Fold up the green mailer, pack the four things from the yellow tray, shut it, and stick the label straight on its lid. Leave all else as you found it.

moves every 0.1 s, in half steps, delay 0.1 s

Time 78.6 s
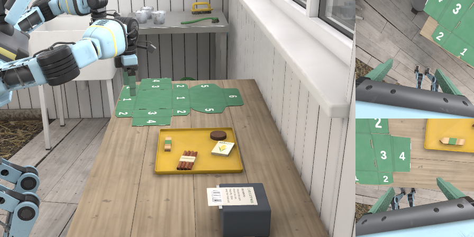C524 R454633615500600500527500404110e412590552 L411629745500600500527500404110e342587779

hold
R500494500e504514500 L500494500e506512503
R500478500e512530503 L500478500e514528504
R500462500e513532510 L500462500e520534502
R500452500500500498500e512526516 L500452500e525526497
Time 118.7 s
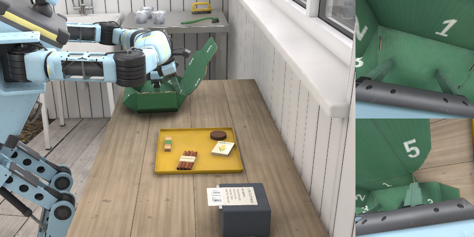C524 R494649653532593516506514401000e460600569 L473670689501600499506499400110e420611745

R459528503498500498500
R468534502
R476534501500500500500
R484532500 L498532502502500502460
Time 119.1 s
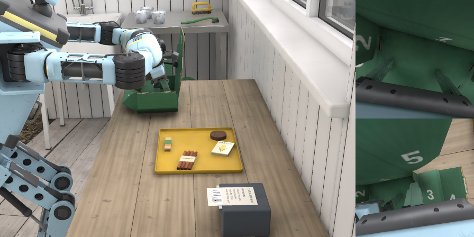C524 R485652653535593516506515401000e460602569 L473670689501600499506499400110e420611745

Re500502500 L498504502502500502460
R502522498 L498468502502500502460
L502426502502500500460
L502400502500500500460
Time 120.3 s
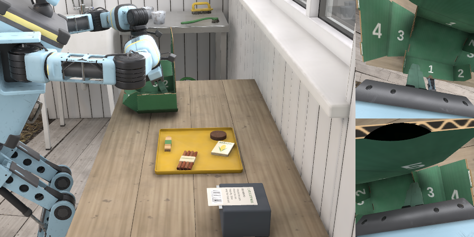C524 R485652653534593516506515401000e460602568 L454643707501599489506489401000e402601770

L480518520494500501500
L495508507
hold
hold
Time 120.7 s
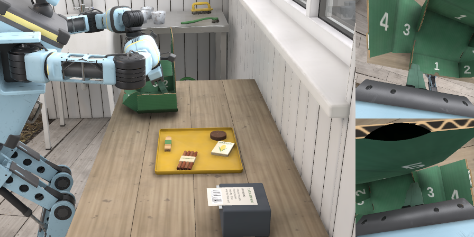C524 R485652653534593516506515401000e460602568 L451645710501599486506486401000e398603773

hold
hold
hold
L504502500
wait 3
L505512505
L507520509
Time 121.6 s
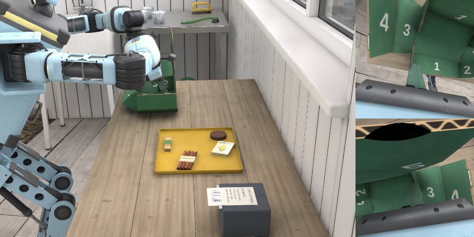C524 R485652653534593516506515401000e460602568 L451645710501599486506486401000e398603773

L505522511
L507516507
L522514505
L540514501
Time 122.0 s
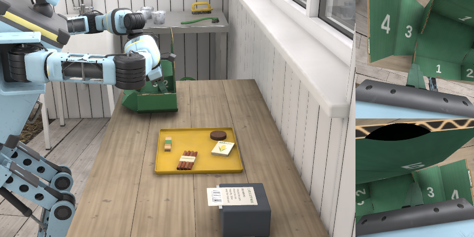C524 R485652653534593516506515401000e460602568 L453649712501599486506486401000e398605773

L548512500e524498481
L546514501
L544516501
L542518501
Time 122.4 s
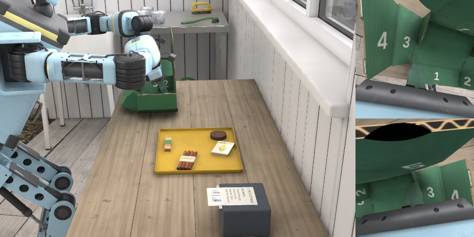C524 R485652653534593516506515401000e460602568 L462651712501599486506486401000e403605768

L536516500
L532514500
L526514501
L520512500
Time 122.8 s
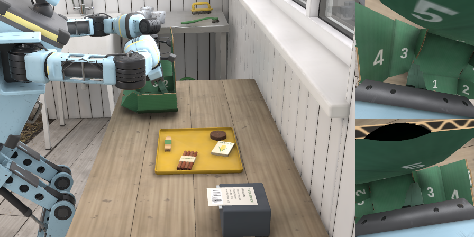C524 R485652653534593516506515401000e460602568 L469654712501599486506486401000e407607764

L516510500
L512510499
L508512499
L504514498
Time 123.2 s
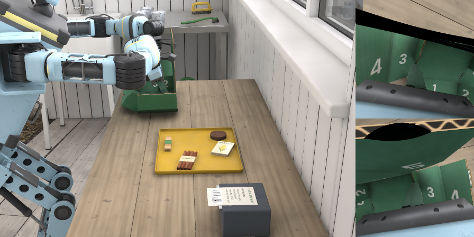C524 R485652653534593516506515401000e460602568 L472656712501599486506486401000e408607763

L504520500
L504524500
hold
hold
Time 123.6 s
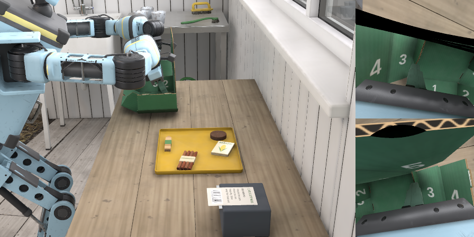C524 R485652653535592516506515401000e460602568 L472656712502599486506486401000e408608763

L502482500500500502500
L494442499500500500500e497466508
L466422500500498486500
R502520498498502502500 L433440504501496476500
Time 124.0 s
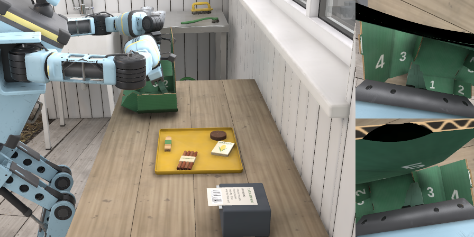C524 R485652653534593516506515401000e460602568 L469646712505599486506486401000e406603767

L413470506502496470500
L411494504502496470500
L431516502501496474500
L458526499502498480500
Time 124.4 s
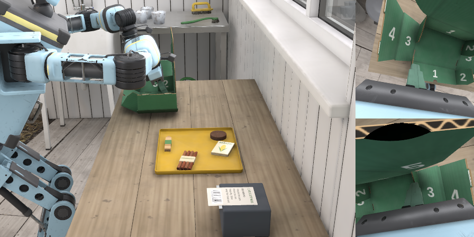C524 R485652653534593516506515401000e460602568 L451643713527595488506486401000e389603779

L480520498501498490500
L496508500
R502520498
hold
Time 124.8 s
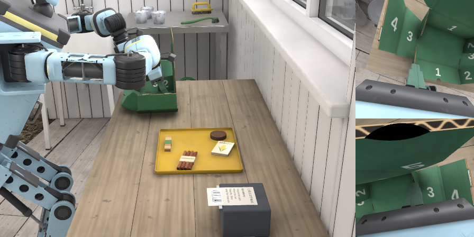C524 R485652653534593516506515401000e460602568 L449646713532594489506486401000e386605781

L502502500
L504510500
L506516499
L508518499
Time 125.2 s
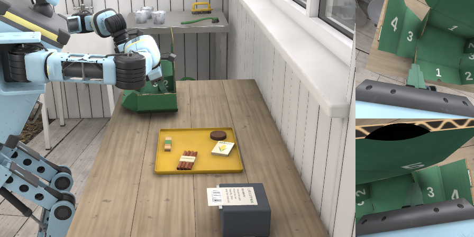C524 R485652653534593516506515401000e460602568 L449647713532594489506486401000e386606780

L508514499
L516512500499502506500
L526514499498502514500e526496487
L536516498499502522500
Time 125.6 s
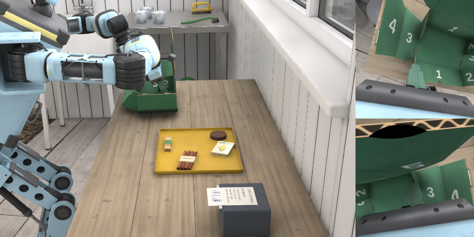C524 R485652653535593516506515401000e460602568 L452648713529595488506486401000e388605779

L542520499499504528500
L544524499498504532500
L540526499498504534500
L523522497499504522500
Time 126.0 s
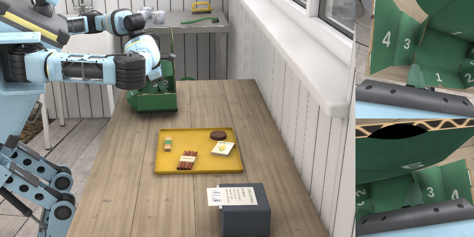C524 R485652653534593516506515401000e460602568 L461649712508599486506486401000e400605771

L508518499
hold
hold
L512520499499500506500
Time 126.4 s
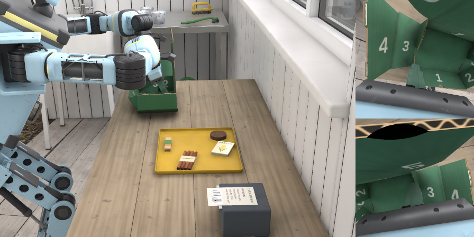C524 R485652653534593516506515401000e460602568 L462650712505599486506486401000e401605770

L524526499499500510500
L530528498501502508500
L528528499
L524526501
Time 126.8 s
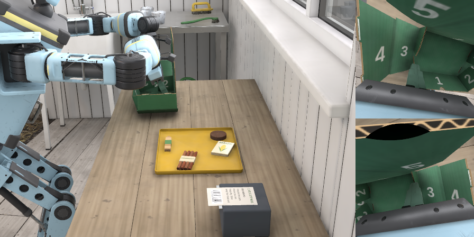C524 R485652653534593516506515401000e460602568 L468653712501599486505486401000e406606766

L522524503
L518520502
L514518500
L510518499
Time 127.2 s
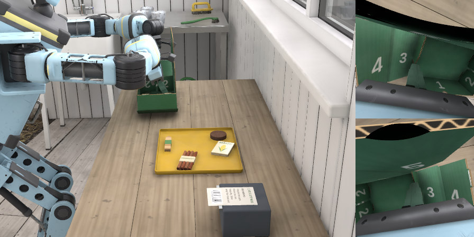C524 R485652653534593516506515401000e460602568 L472656712501599486505486401000e408607763

L506520501
L502522502
L502526502
hold
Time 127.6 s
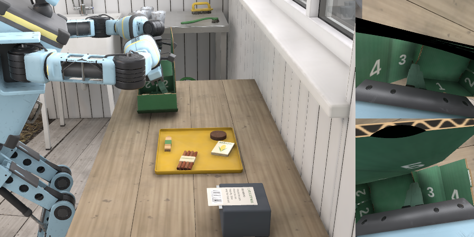C524 R485652653535592516506515401000e460602568 L472656712501599486505486401000e408607763

hold
R500490498 L502526502
R495456495
R480418486
R460406467e492448467
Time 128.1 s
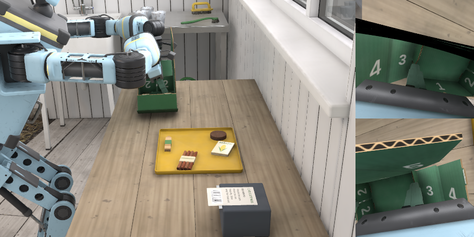C524 R483646652534593515505514401000e460598567 L472656712501599486505486401000e408608763

R466420430e480454431
R482446397500498502500e466474397
R496478377511496511500e443504364
R507504370522494521540e419526348
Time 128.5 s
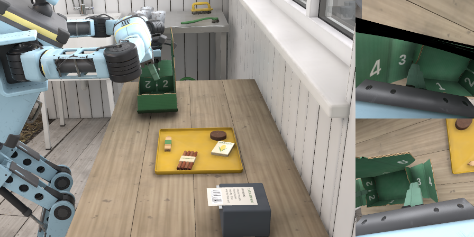C524 R476631636533593517506515401000e453592547 L472656712501599486505486401000e408608763

R513524375527492525540
R510542394529490528540
R506570450529490528539
R503594508529492528500
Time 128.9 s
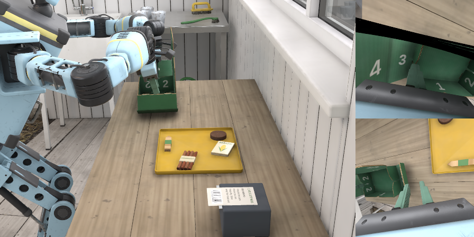C524 R477637611514592538507537407040e435600523 L472656712501599486505486401000e408607763

R502594538525492523500
R502578538522494519500e511530513
R501546524513498512500e507516509
hold
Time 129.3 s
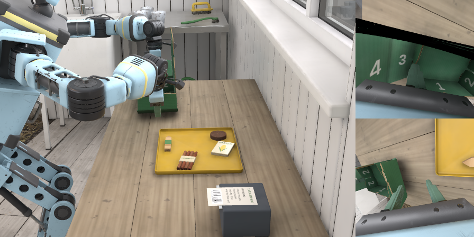C524 R477655618498584554505554416058e436607525 L472656712501599486505486401000e408607763

R502502502
hold
hold
hold
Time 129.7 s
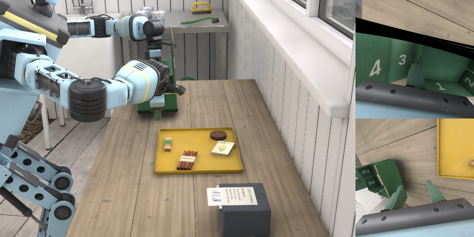C524 R477655618497584554505554416058e436607525 L472656712501599486505486401000e408607763

hold
R504500502
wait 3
R500500532
R498500564
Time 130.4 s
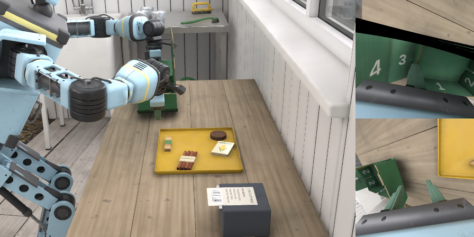C524 R477655619498584554504554416058e437608526 L472656712501599486505486401000e408607763

R499500576
R500502572
R498502570
R498502570e536500553
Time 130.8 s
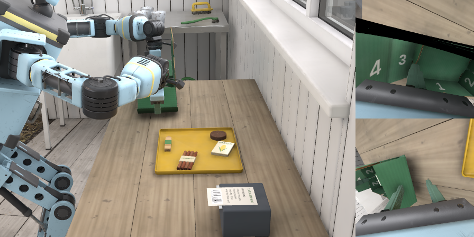C524 R476654636498584554504554416058e446610537 L472656712501599486505486401000e408607763

R498500570498498500500
R498498570496498500497
R498496572494500501500
R498496570490502499500
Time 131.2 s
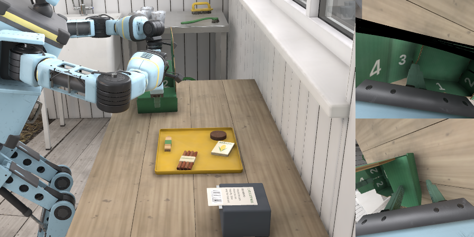C524 R475654649497585553505553415055e453609550 L472656712501599486505486401000e408607763

R501500546481504492500
R506506519472506485500
R507508507470506482500e518464548
R510510503470506480500
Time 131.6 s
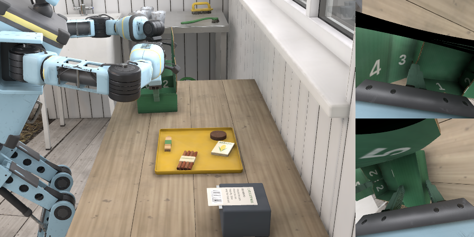C524 R475653657505592538505538408055e459604562 L472656712502599486505486401000e408607763

R510514503468506480500
R510516503468504480500
R512518501468502478500
R512520501470502478500
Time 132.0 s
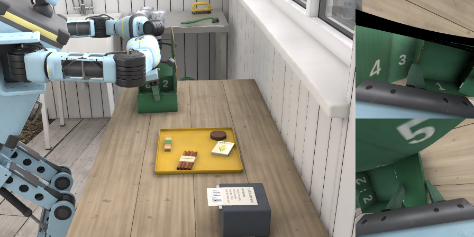C524 R476655657520597516506515401055e461599574 L472656712502599486505486401000e408607763

R512526501479502475500
R512532499487502474500
R508538499495500475500
R509540495499500478490e499512506
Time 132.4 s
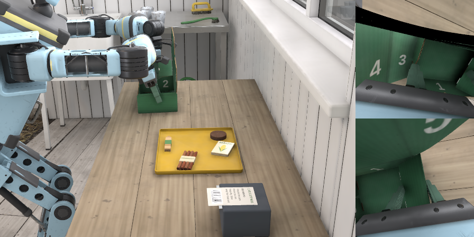C524 R478659658538592503506501400055e462599581 L472656712502599486505486401000e408607763

R508534487e500504500
R506514483498500496477e499500488 L500528502e500504500
R505506478
R505504478498502502490
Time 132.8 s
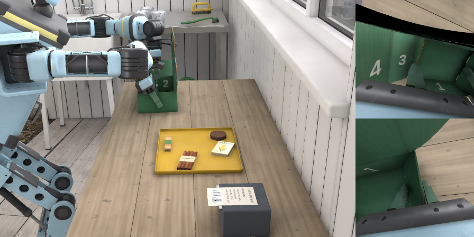C524 R479664656546589503506501400032e462599579 L472656712502599486505486401000e408606763

R504506480498502502490 L500524502
R504506482498500502490 L500520502
R504506484496500502490 L500516504
R503508488496500502490 L500514504
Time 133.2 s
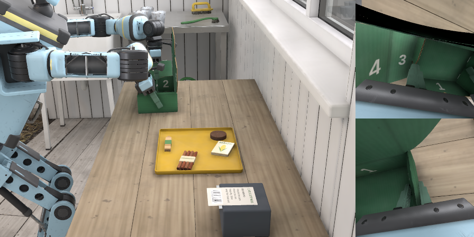C524 R479664654546589503506501400018e461600577 L473656712502599486505485401000e408606763

R503512492498500500491
R503518492
R503526494498500502494
R502534496
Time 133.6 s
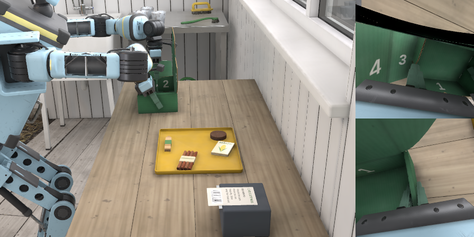C524 R479665653547588503505501400010e461600577 L473656712502599486505486401000e408607763

R502542498
R502548498
R500548498
R500552500
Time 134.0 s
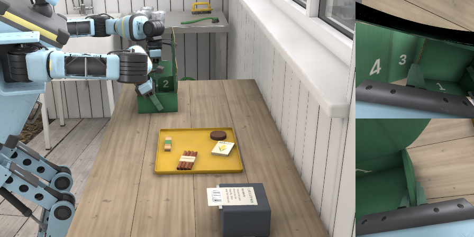C524 R479667653547588502505500400009e461602577 L473656712502599486505486401000e408607763

hold
R502548500
hold
hold
